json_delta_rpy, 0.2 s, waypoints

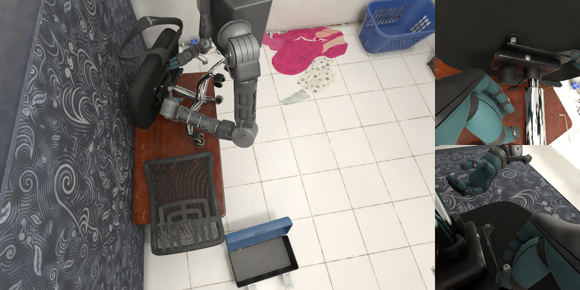R 284 -100 686, 87 -13 -48, 44 63 63, 11, tips 15 28 125, 16 65 125, 7 44 74, -10 40 66. L 288 93 667, -69 -38 -62, -73 42 55, 22, tips 15 -29 124, 21 -66 126, 4 -66 125, -12 -66 122. Base. Camera 322 794 1839, -12 -32 -94, -95 32 1

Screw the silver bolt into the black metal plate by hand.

{"right": {"position": {"x": -1.5, "y": 0.7, "z": 0.7}, "rotation": {"roll": -13.8, "pitch": 10.2, "yaw": -2.7}, "thumb": {"thumb_x": -0.1, "thumb_y": 0.1, "thumb_z": 0.0}, "index": {"index_x": -0.1, "index_y": -0.4, "index_z": 0.1}, "middle": {"middle_x": -0.1, "middle_y": 0.2, "middle_z": -0.5}, "ring": {"ring_x": 0.0, "ring_y": 0.2, "ring_z": -0.8}}, "left": {"position": {"x": 0.0, "y": -0.6, "z": -0.2}, "thumb": {"thumb_x": -0.1, "thumb_y": 1.0, "thumb_z": -0.8}, "index": {"index_x": 0.0, "index_y": 0.1, "index_z": 0.0}, "middle": {"middle_x": 0.0, "middle_y": 0.1, "middle_z": 0.2}, "ring": {"ring_x": 0.0, "ring_y": 0.1, "ring_z": 0.0}}, "base": {"forward": -0.1, "left": -0.4, "turn_left": 0.0}}
